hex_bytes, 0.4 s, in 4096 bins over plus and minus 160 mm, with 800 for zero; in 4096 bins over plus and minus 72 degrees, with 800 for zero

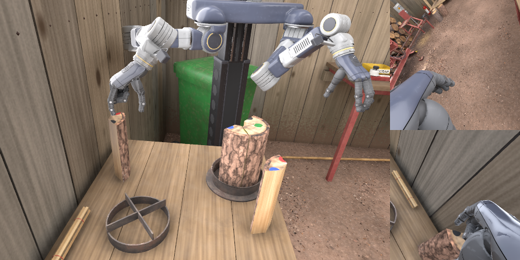R -184 320 683, 0 100 -1, -92 0 -40, 44, tips 15 6 125, 15 87 125, 6 44 74, -10 40 66, -21 39 60. L 479 284 742, 0 100 0, -45 0 89, 96, tips 15 12 123, 21 -106 124, 4 -106 125, -13 -107 122, -28 -104 102. Base. Camera 586, 2 48 87, 100 -5 0

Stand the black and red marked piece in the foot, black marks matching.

6019268537F5801A7A891800800800800800800800800800800800800800800800800800800800800800000800800800800800800800800800800800800800800800800800800
